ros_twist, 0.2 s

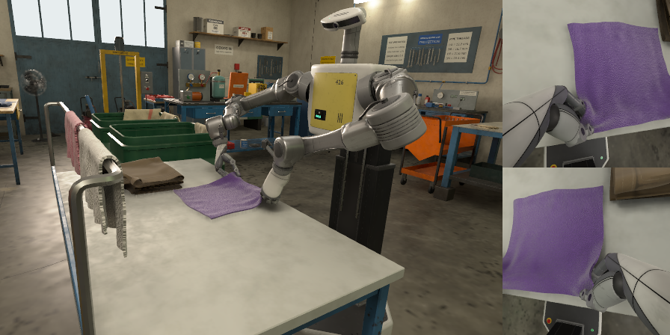R 396 -223 840, -58 61 -54, 61 -10 -78, 0, tips 19 53 131, 19 64 136, 4 56 133, -11 55 131. L 396 18 841, -58 -61 -54, -61 -11 78, 0, tips 18 -47 133, 25 -61 135, 4 -55 135, -11 -53 131. Base. Camera 1077 911 1236, -53 -81 -26, -84 54 4

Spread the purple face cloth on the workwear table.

right_twist: {linear: {x: -0.027, y: 0.000, z: 0.001}, angular: {x: 0.00, y: 0.00, z: 0.00}}
right_gripper: {position: 0.000}
right_thumb: {thumb_x: 0.000, thumb_y: 0.000, thumb_z: 0.000}
right_index: {index_x: 0.000, index_y: 0.000, index_z: 0.000}
right_middle: {middle_x: 0.000, middle_y: 0.000, middle_z: 0.000}
right_ring: {ring_x: 0.000, ring_y: 0.000, ring_z: 0.000}
left_twist: {linear: {x: -0.032, y: 0.001, z: 0.001}, angular: {x: 0.00, y: 0.00, z: 0.00}}
left_gripper: {position: 0.000}
left_thumb: {thumb_x: 0.000, thumb_y: 0.000, thumb_z: 0.000}
left_index: {index_x: 0.000, index_y: 0.000, index_z: 0.000}
left_middle: {middle_x: 0.000, middle_y: 0.000, middle_z: 0.000}
left_ring: {ring_x: 0.000, ring_y: 0.000, ring_z: 0.000}
cmd_vel: {linear: {x: 0.000, y: 0.000}, angular: {z: 0.00}}
